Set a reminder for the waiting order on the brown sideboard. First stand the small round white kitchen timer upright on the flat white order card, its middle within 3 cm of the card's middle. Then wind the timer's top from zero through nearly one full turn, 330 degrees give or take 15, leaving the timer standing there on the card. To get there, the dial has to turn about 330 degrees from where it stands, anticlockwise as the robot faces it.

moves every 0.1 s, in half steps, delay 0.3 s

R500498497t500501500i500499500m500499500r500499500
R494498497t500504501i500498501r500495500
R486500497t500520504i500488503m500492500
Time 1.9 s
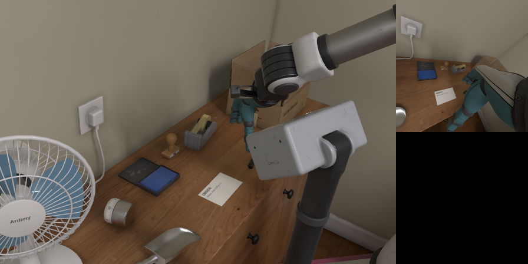C532 R537627454500600500480500598096t515488623i521606624m504606625r487607622e622528396

R466502497500500503500t500508502i500494502m500498500
R445504498t500498500i500499500m500498500
R426506496499494504500i500504499
R418508494499484504500m500499500
R418512494500468506500
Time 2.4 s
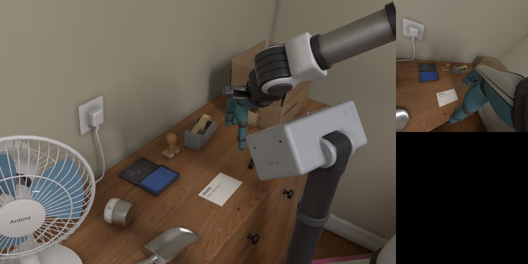C532 R528628454499600500479500598090t515496625i521599626m504602625r487602622e617528398

R418516494499450507500
R425520492497438506500
R435522491496430504500
R444520491499430504500
R451520492499432504500
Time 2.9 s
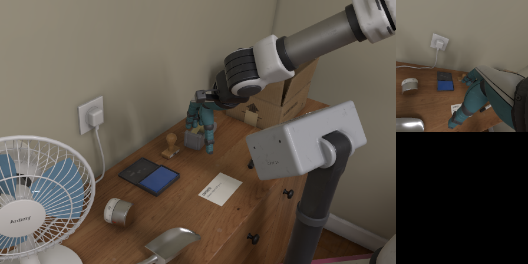C532 R509632452496600497448501586094t515493625i521601626m504601625r487602622e605531404

R455522494497436503500
R459522495496440504500e489526597
R455526494496434504500e489538620
R448534490496422501500
R444540488494414503500
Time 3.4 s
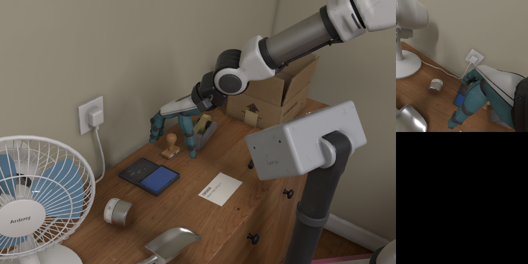C532 R496638451497600492409501542094t515493624i521601626m504601625r487602622e600535421

R442544487493406501500
R444548485493404501500
R445556484494400500500
R448564484493398499500
R454564481494406497500
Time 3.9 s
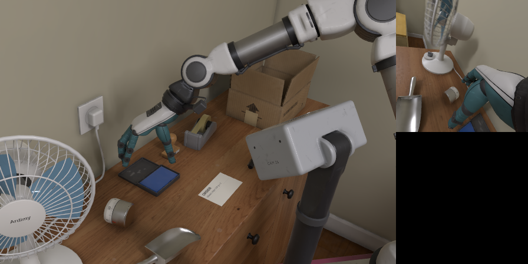C532 R482649447505599489406501467094t515493624i521601626m504601625r487602622e592560462

R461558483497416497500
R472542486499434499500
R482530490500454497500
R492516494500474497500
R497508494501486499500
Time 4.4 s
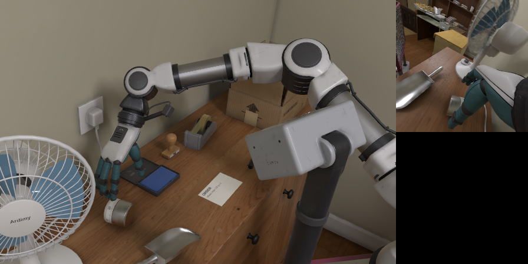C532 R470666444515599493460499408094t515493624i521601626m504601625r487602622e565596471

R500498497
R501496496500498500500
hold
hold
hold
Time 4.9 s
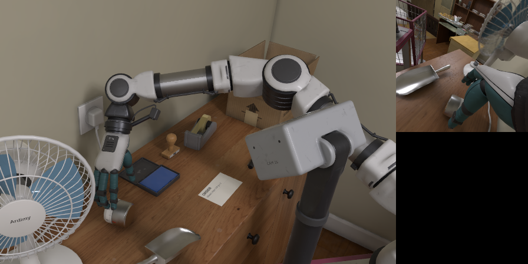C532 R469668443517598495470500405094t515493624i521601626m504601625r487602622e559601468

hold
hold
R504494499
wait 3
R500510497t500510500i500491500m500489500r500490500
R499526496t500511500i500489500m500488500r500488500
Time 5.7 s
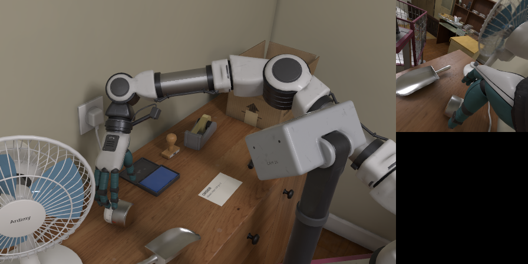C532 R470667443517598495469500405094t515493624i521601626m504601625r487602622e560601469

R499548496t500510499i500491499m500488500r500488500
R499560499t500509499i500491499m500488500r500488500
R500560500t500511500i500490500m500488500r500488500
R501546499t500513500i500488500m500488500r500488500
R501528499t500512500i500489500m500495500r500495500
R501518499t500505500i500499500m500499500r500499500
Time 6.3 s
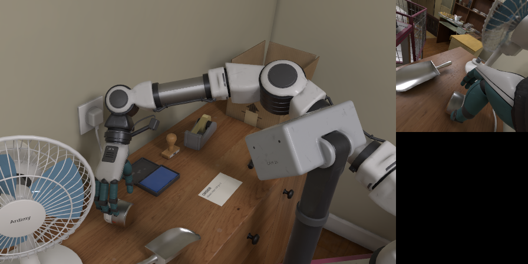C532 R469680443517598495469500405058t515509624i521584625m504581625r488582622e558607469

Rt500518498i500495499m500496499r500498500
Rt501529494i499488498m500492498r500496499
Rt501530494r500496499
Rm500491498
Rt500529495i500487498
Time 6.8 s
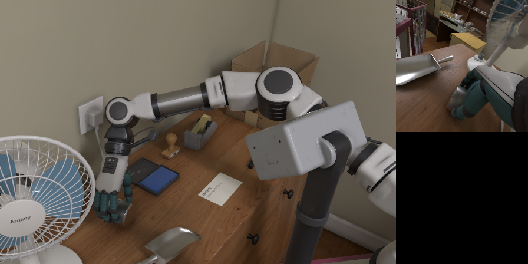C532 R469683443516599495469500405055t516511625i521580625m504581625r487579622e557609470

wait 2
R503496500
R506480500
R513448504
R525418512503502506500
R551416526505504517500
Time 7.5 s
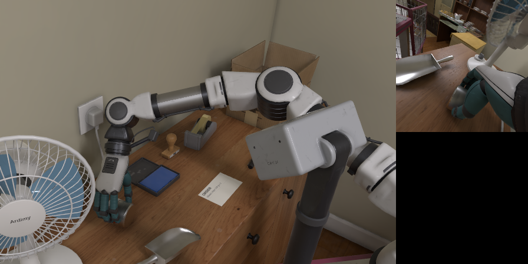C532 R469682443517598495470500405053t516512624i521580625m504580625r487579621e558608470

R577430539508506528500t499528494e627420555
R597456548515510544500e666424564
R607478549521512555500
R613490552525514562500
R614496551528516565500
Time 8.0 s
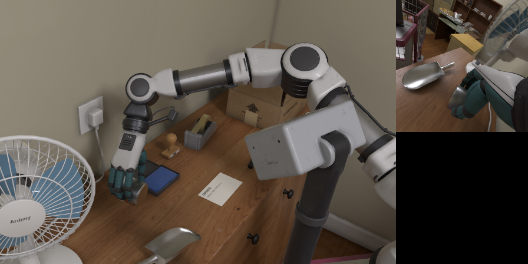C532 R483665451497600502465500406053t516512624i521580625m504581625r487580621e583589480

R611498548532516567500
R606500548532516564500
R606502551535516564500
R604502549536516563500
R599506546538516558500
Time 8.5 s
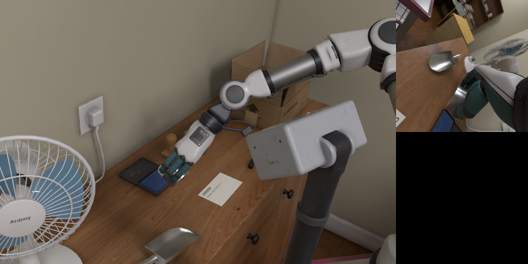C532 R507664464450582527453501412053t516512624i521580625m504581625r487580621e633579485

R589514545536514554500e623588505
R569526536531512546500t498528494r501496500e597608514
R545532523525510534500e566606516
R518526507517506520500e527568513
R507516501508504509500e508538509
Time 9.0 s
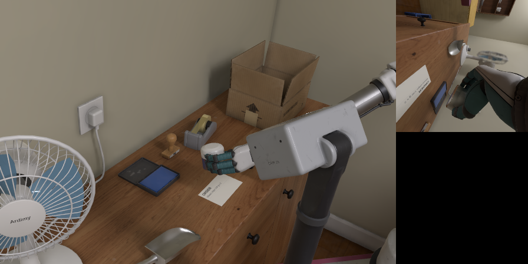C532 R534666479423529557441500420053t516512624i521580625m504581625r487580621e668596485

R499504499503502503500e499512504
hold
hold
hold
hold
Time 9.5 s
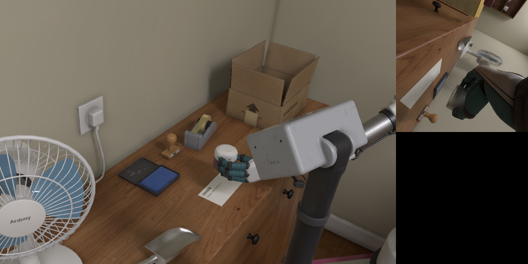C532 R536670481423517561438500422053t515512624i521580625m504581625r488580622e671606487

hold
R493498496
hold
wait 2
R499506496
R499520496503500500500
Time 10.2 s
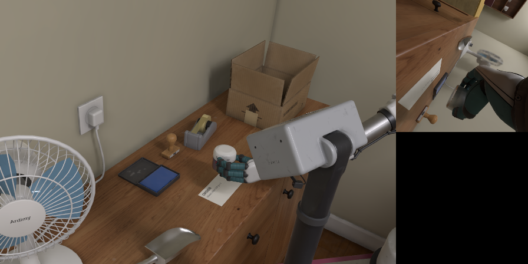C532 R535670480423517561438500422053t515512624i521580625m504581625r488580622e670605487

R497540494504500499500
R499556493506500497500
R499558493
R500554494504500499500e493550513
R499542496
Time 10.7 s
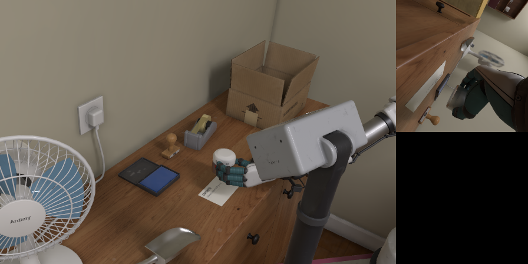C532 R535678480423516561438502422053t515512624i521580625m504581625r488580622e667611490

R497530497
R499516499
hold
hold
R499498499
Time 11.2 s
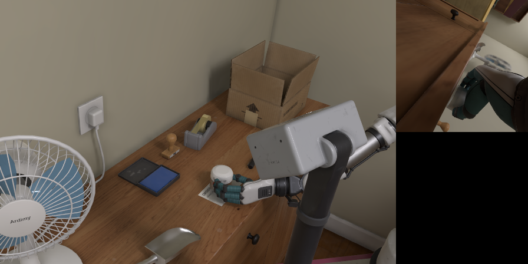C532 R535688479423516562438504422053t515512624i521580625m504581625r488580622e666620492

hold
R500500497
R501500499
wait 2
Rt501528495m501490498
hold
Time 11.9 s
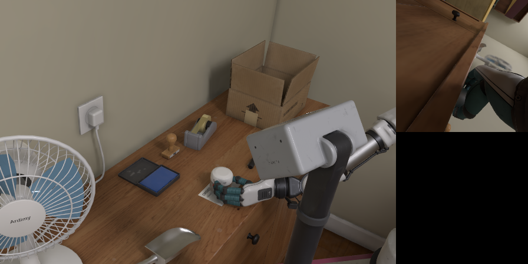C532 R536688479423516562438504422053t514512624i521580625m504581625r488580622e666621492

R499498499
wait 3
Rt500517498i500492500m500494499r500497500
Rt500503500i500499500m500499500r500499500
Rt500498500i500502500m500502500r500502500
Rt500497500i500504500m500504500r500504500
Rt500492500i500508500m500508500r500508500
Rt500488500i500512500m500512500r500512500
Rt500491500i500508500m500508500
Rt500497500
hold
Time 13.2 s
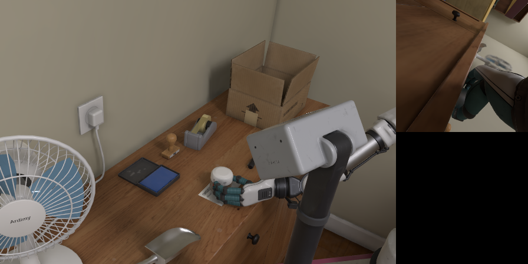C532 R536688479423516562438504422072t514503625i521590625m504590626r487589622e666620492

hold
R500496497499500499500
R500494497494500494500
R499492499487500487500
R496488499479500476500
R496484499473502467500
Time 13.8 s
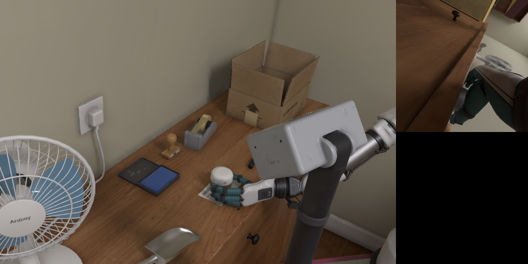C532 R536688479423517562438504422079t514500625i521593625m504594626r487594622e666619492

R496482499468502462500
R494482500465500459500
R494482503466498457500
R493484504466494457500
R493484504468482456500
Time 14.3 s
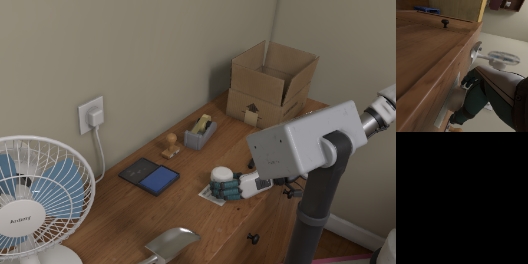C532 R536687479432549555438502422079t514500625i521593625m504594626r487594622e658595488

R493484507471466453500e488544523
R493484510474450450500e457554534
R490486507476440450500e415544536
R489488506484434449500
R487488504492432449500
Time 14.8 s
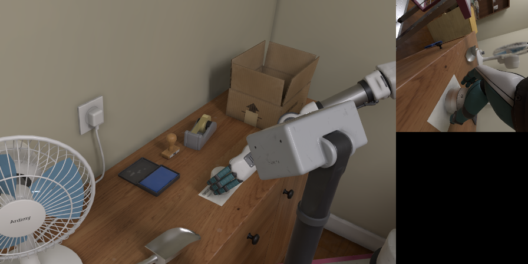C532 R535684480453584526454502411079t514500625i521593625m504594626r487594622e652597491

R487490504499432453500
R489492503503430460500
R490494501505430470500
R492494500506436480500
R493496501504444490500
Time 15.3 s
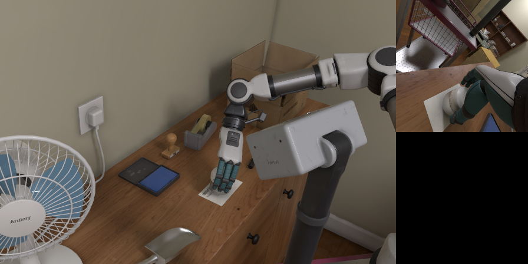C532 R534682481488599499512500401079t514500625i521593625m504594626r487594622e619600494

R496498501504456496500
R499500499501474499500
R499498496501486499500
hold
hold
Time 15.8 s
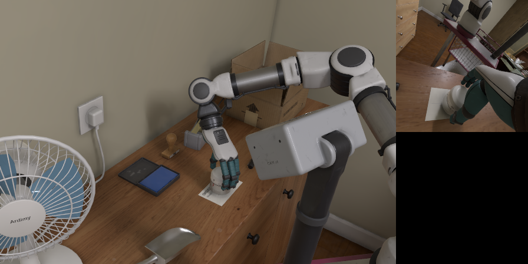C532 R533681482500600500557500418079t514500625i521593625m504594626r487594622e603600492

hold
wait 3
R503496500
hold
hold
R500498497
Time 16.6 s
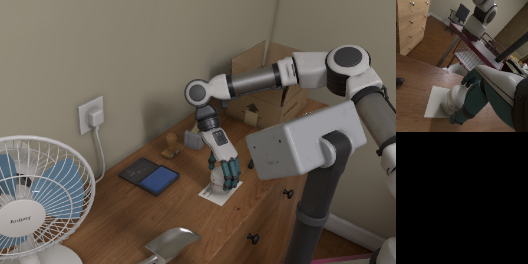C532 R533681482500600500560500420079t514500625i521593625m504594626r487594622e602600491

Rt501503500i500497500m500497500r500497500
R501498499t501511500i500488500m500488500r500489500
R503498500t500511500i500488500r500489500
Rt500511500i500489500m500488500r500489500
Rt500499500i500493500m500492500r500492500
Rt501510499m500498499r500496500
R499504499t502527496i500488498m500496498
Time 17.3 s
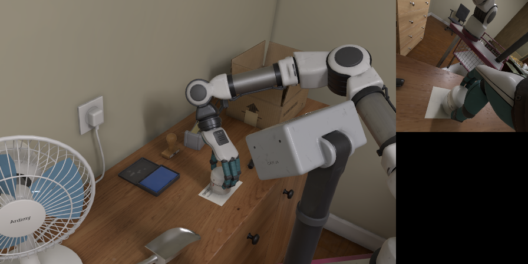C532 R533681482500600500560500420059t515509625i521582625m504583626r487584622e603600491

R499514499t503543490i499481496m501493497
R500522497t503540491m501491498
R501522496500508500500t503541489i499476495m501487498r500496500
R501518496500520500500
R503514497500544500500
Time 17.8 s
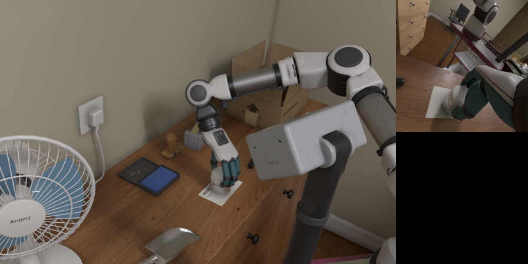C532 R533681482500600500560500420054t515511624i521580625m504581624r488578622e602601492

R503514497499568501500m500487498
R503514494499588501500
R503514494499600499500
R503512494499604499500
R503512494500604500500
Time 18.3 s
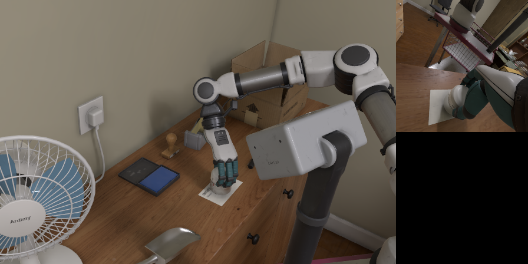C532 R533682482499600501519501402054t514511624i521580625m504580625r488574622e612598493

R501514496499602501500
R500512494499604501500
R500512494500604500500
R500514494500602500500
R501512493499602501500
